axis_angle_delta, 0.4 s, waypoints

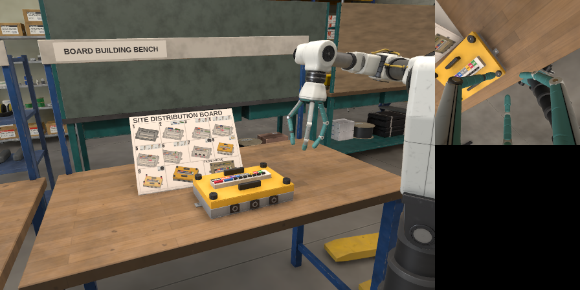R 369 -162 193, 5 14 -99, -100 7 -4, 64, tips 0 -39 200, 33 19 200, -33 19 199. Base. Camera -21 723 497, 63 -72 -30, -76 -65 -3

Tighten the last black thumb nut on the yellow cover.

position: -0.1 -0.1 0.2; rotation: 0.13 0.11 0.99 0.5; gripper: 6.5; thumb: 0.0 0.0 0.0; index: 0.0 0.0 0.0; middle: 0.0 0.0 0.0
base: 0.0 0.0 0.0
